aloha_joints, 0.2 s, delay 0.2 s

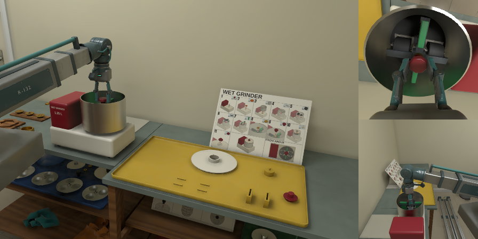R joints -72 101 70 70 0 -101 161, 235 559 238, 0 0 -100, -100 0 0, 38. Torso joints 637. Base. Camera 722 -640 654, -11 92 -37, 99 14 5
[-1.249, 1.771, 0.070, 0.070, 0.004, -1.771, 2.817, 0.39, 0.637, 0.000, 0.000, 0.000]

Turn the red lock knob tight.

[-1.251, 1.772, 0.069, 0.070, -0.001, -1.768, 2.941, 0.51, 0.637, 0.000, 0.000, 0.000]
